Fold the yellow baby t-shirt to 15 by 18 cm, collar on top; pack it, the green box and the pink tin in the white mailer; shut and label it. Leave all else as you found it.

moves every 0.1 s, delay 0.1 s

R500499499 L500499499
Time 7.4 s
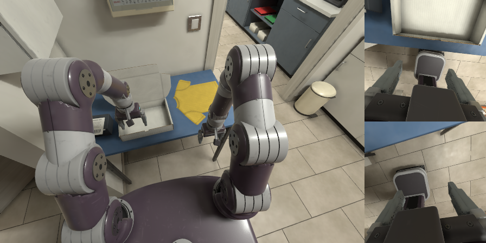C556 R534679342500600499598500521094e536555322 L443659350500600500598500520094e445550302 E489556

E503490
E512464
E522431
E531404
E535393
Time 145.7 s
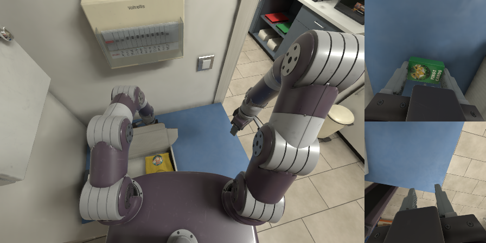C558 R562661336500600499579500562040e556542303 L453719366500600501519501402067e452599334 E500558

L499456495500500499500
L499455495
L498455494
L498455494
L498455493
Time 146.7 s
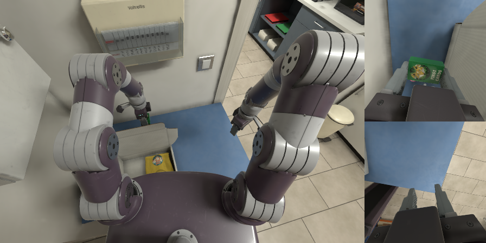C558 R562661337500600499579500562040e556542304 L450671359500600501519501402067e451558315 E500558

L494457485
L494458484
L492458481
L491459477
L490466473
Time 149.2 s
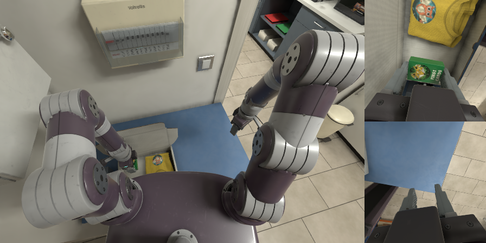C558 R562661337500600499579500562040e556542304 L437699307500600500526500404067e440570298 E500558

L500518500
L500513501
L500513501
L499513500
L498513499e495512512
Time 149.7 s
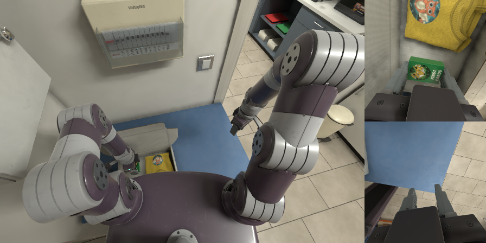C558 R562661337500600499579500562040e556542304 L437709307500600500526500404067e440582298 E500558

L499520500e493518522
Re500501499 L500528501e492527524
Re500500500 L500527501e494526519
L500519501e496520515
L500511500
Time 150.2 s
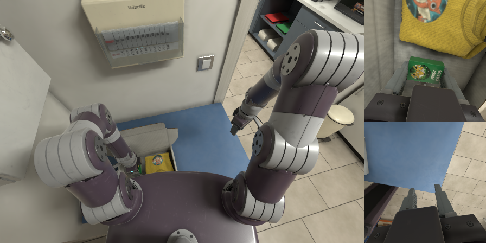C558 R562661337500600499579500562040e556542304 L437722307501600500526500404067e437593306 E500558

hold
hold
hold
hold
L500501499
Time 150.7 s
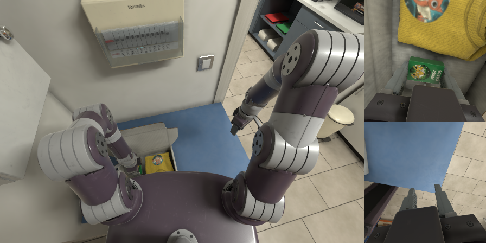C558 R562660337500600499579500562040e556542304 L437723308500600500526500404067e436596309 E500558

L500502499e499503505
L500503500e499504508
L501504499
L500505499
L500505500
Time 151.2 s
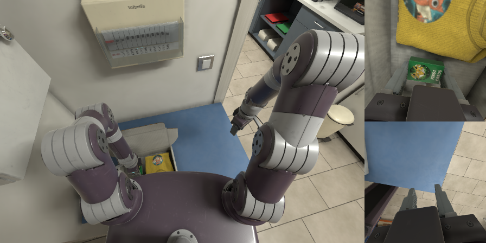C558 R562660337500600499579500562040e556542304 L437726308500600500526500404067e435599311 E500558

L500505500
L500504500500500501500
L500499499500500500500
hold
hold
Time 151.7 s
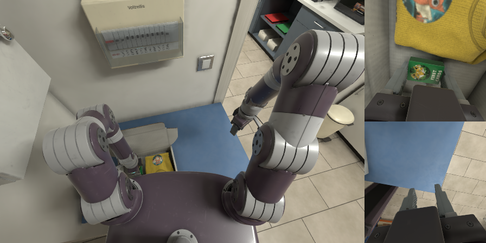C558 R562661337500600499579500562040e555542304 L437727308500600500526500404068e435600311 E500558

hold
hold
hold
L500499500500500501513
hold
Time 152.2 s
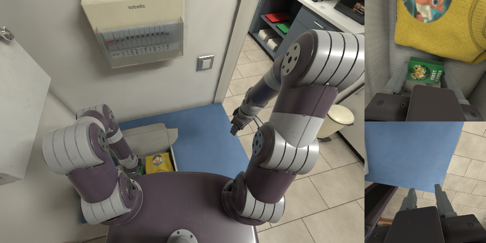C558 R562660337500600499579500562040e556542304 L437727308500600500526500404067e435600311 E500558

L500499500500500500500
hold
hold
hold
hold
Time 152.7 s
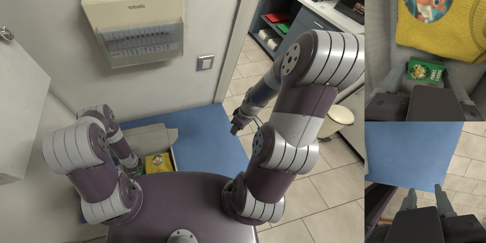C558 R562660337500600499579500562040e556542304 L437727308500600500526500404080e436599311 E500558

hold
L500495499
L500487498
L501477498
L501467498
L501461498
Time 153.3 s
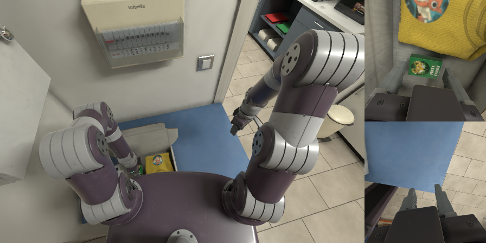C558 R562660337500600499579500562040e556542304 L437719308500600500526500404080e436590309 E500558

L501459498
L501459498500500500497
Re499500500 L500460499500500500497e503461491
Re499500500 L500460499499500499495e501461495
Re499500500 L500459499499500499496e503461491
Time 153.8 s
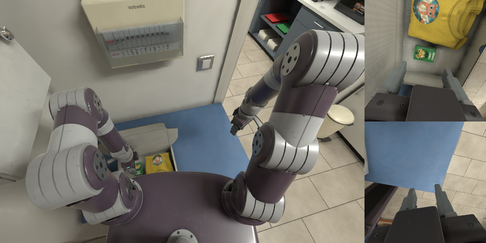C558 R562660337500600499579500562040e555542304 L437697308499600501526501404075e438568303 E500558

Re500501500 L500459499499500500495e505461485
Re500501500 L501459498e508464478
L501459498500500500495
Re499500500 L500460498e509468472
Re500501500 L500460499499500500496e508469474
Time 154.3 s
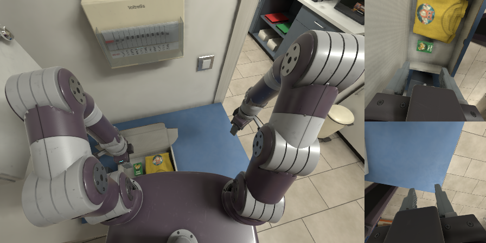C558 R562661337500600499579500562040e556542304 L437675307500600501526501404065e443548290 E500558

Re500500499 L500460500e509471473
L500460502499500500495
L499458505
L498460509500500499495
Re500500499 L497465515e505488486
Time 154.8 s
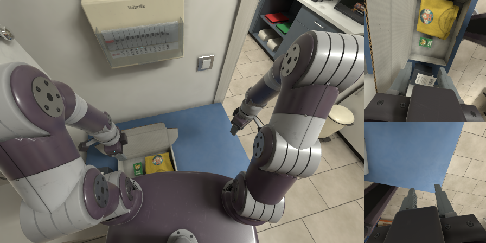C558 R562660337500600499579500562040e556542304 L437653309499600500526501404051e449536272 E500558

L495473523
L491483531499500500500
L488490536
L487494539
L486499539
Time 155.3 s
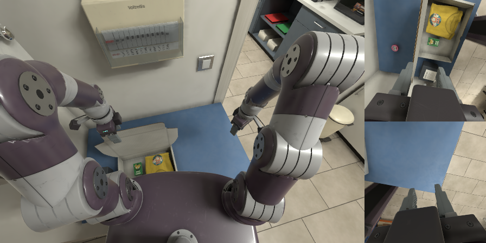C558 R562660337500600499579500562040e556542303 L433642325500600500526500404051e447535280 E500558

L484505538
L483511534
L484516528
L484521521501500500505
L483528515
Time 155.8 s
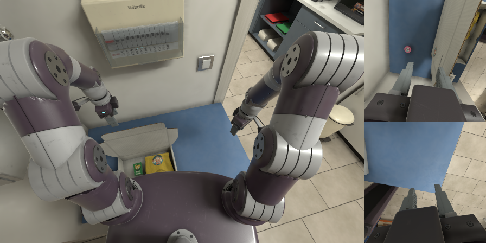C558 R562661337500600499579500562040e556542303 L425646342500600499526499404051e441541294 E500558

L482534512501500501507
L483538510
L484538508501500500504
L485538508
L487537508501500501504
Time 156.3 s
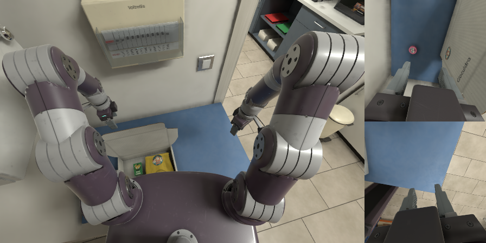C558 R562660337500600499579500562040e556542303 L416665349500600499526499404063e432553309 E500558

L488536507
L488536507501500501504
L488538507
L490536506501500500504
L492533504
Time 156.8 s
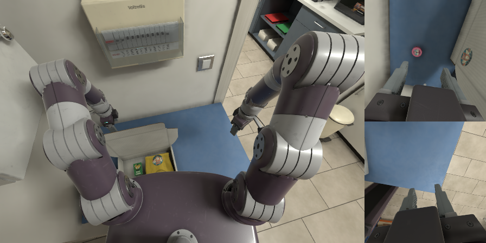C558 R562660337500600499579500562040e556542303 L409685354500600499526499404071e425569319 E500558

L494527503
L496520502
L497511500
L499504500
hold
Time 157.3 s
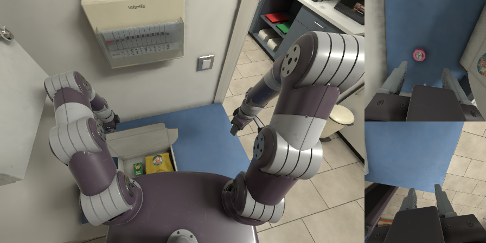C558 R562660336500600499579500562040e556542303 L406699356500600500526500404075e421581324 E500558

hold
hold
hold
L498505500
L496511501500500500497
L495518503
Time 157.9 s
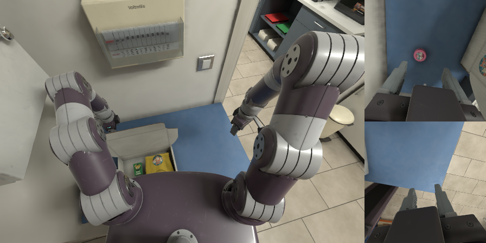C558 R562660337500600499579500562040e556542303 L405700356500600500526500404075e421582324 E500558

L494524504
L494527503
L495527502
L497526501501499501495
L498526501
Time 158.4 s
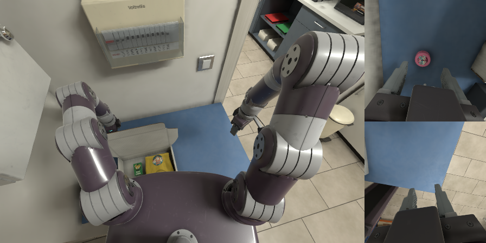C558 R562660337500600499579500562040e556542303 L402713358500600499526499403072e418595327 E500558

L499524501
L499521500500501500497
L500516500
L500511499
L501505499
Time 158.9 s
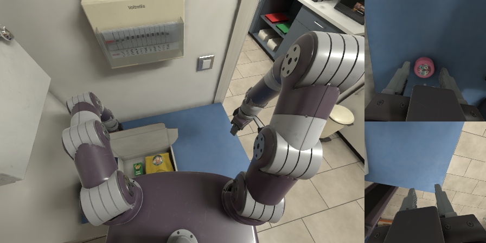C558 R562660336500600499579500562040e556542303 L402727359500600499526499404064e417609329 E500558

hold
L501499499
L500499499501500500494
L500499499
hold
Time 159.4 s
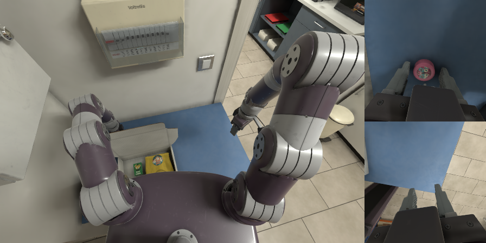C558 R562660337500600499579500562040e556542303 L402728359500600500526500403063e417609329 E500558

L500499499500499500494
hold
L501499499500500500494
hold
L500499499500500500494
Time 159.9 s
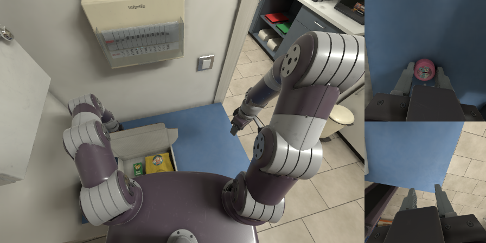C558 R562660337500600499579500562040e556542303 L402728359500600500527500404046e417609328 E500558

hold
L500499500500500500494
hold
L501499499
hold
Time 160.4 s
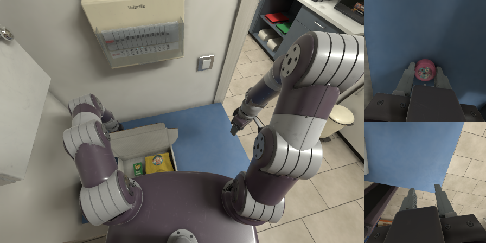C558 R562660337500600499579500562040e556542303 L401728359500600500527500404042e417609328 E500558

hold
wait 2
L502489499
L503478498
L505467496
L508459495
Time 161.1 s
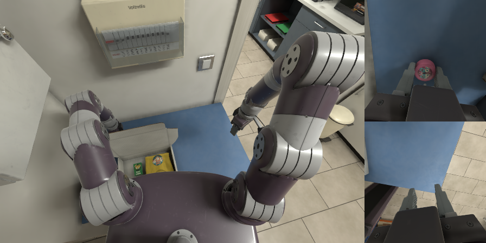C558 R562660336500600499579500562040e556542303 L402722358500600500527500404042e417604328 E500558

L509455494499501500500
L509455494
L509455494500500500500
L510456493
L511456492
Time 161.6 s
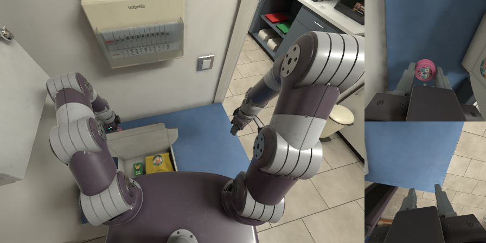C558 R562661337500600499579500562040e556542303 L407698356499600501526501404042e421582324 E500558

L512456492
L512456491
L513456490
L514457490
L514458489
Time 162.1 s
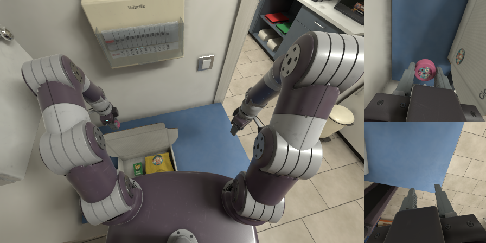C558 R562660337500600499579500562040e556542303 L413675352499600501526501404042e429562315 E500558

L515457488
L516456487
L517457486
L518459483
L518466479
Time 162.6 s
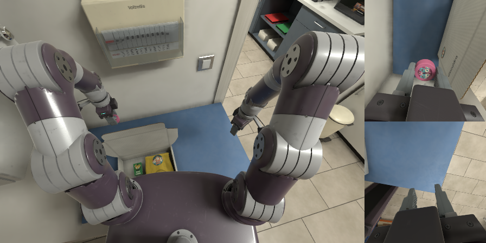C558 R562660337500600499579500562040e556542303 L423649344499600501526501404042e440543297 E500558

L517474473
L516482465
L516488459
L514496454
L511504453
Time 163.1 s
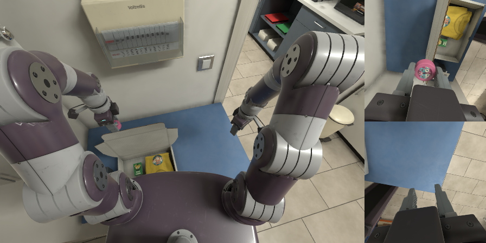C558 R562660337500600499579500562040e555542303 L431641326499600501526501404042e447535277 E500558

L508511458e505496479
L506518465e502499491
L503529472499500500500e496504507
L501539479e490510523
L500543485e485515534
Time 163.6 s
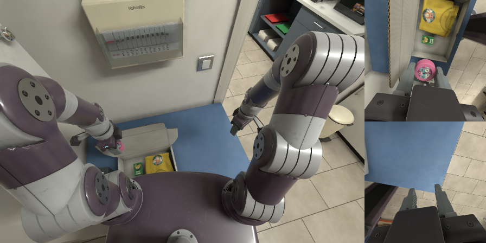C558 R562661337500600499579500562040e555542304 L434655309500600500526500404042e446536277 E500558

L499544488e483520539
Re500501499 L498543490e483528535
Re500500501 L498543492e485534529
Re500499502 L498543493e490539516
Re500499502 L498542492e497542501
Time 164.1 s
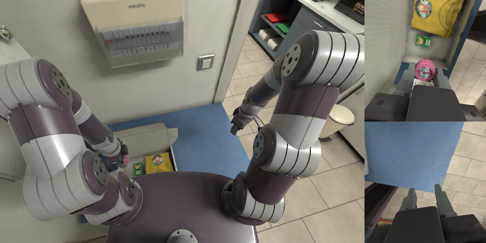C558 R562660337500600499579500562040e556542303 L434679303500600500526500403042e438552294 E500558

Re500500502 L499541489e501542490
Re500500502 L500538486e503539485
Re500499501 L500530486e504531484
L501521488
L503517488e497516500
